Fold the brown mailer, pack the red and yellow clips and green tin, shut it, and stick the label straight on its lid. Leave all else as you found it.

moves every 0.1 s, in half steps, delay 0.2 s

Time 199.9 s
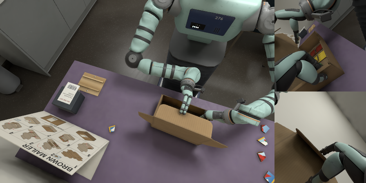C566 R546667304464536414486407467081t513489603i518586605m504590605e493671371 L580700301500600499598500478005t512472604i517456606m504452605e663675329

R478450560i500502499 Lt503481493i497512495m500503498
R470454572 Lt503482494i497510496
R473464561 Lt503481493i497511495
R488482530 Lt504486495i499509496m499501499
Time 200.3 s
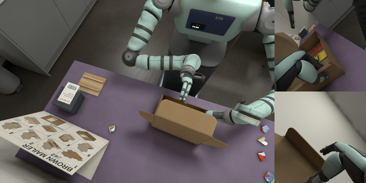C566 R542658314465538414485407465081t513489603i517587605m504590605e489670374 L580700301500600499598500478005t513473605i518457606m504453604e663675329

hold
R500498500 Lt504485495m500501500
L499498502
hold
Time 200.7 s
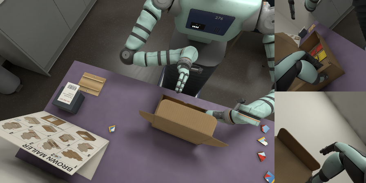C566 R540655319464537414485407466081t513489603i517586605m504590605e486671377 L580700301500600499598500478006t513472604i518456606m503452604e663675329

hold
hold
hold
hold
Lm500503499
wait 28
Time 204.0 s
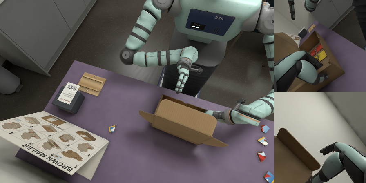C566 R540655319464537414485407466081t513489603i517588605m504590605e486671377 L580700301500600499598500478005t513472604i518456606m504452605e663675329

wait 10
R491498503501500498500t500502501i500499500m500499500 Lt505486496i499509497
R453496501501500492500t500511501i500494500m500494500e459480522 Lt502493498i500504498m500501499
R415494497500500481500t500516501i500489500m500488500e425464547 Lt500501500i500500499m500499500
R400502490504494468500t500512501m500488500e415458565 L497496503i500499500
R404514483512488458500t500508500i500490499m500488500e417448573 L499488504t500502500i499499500m500498500
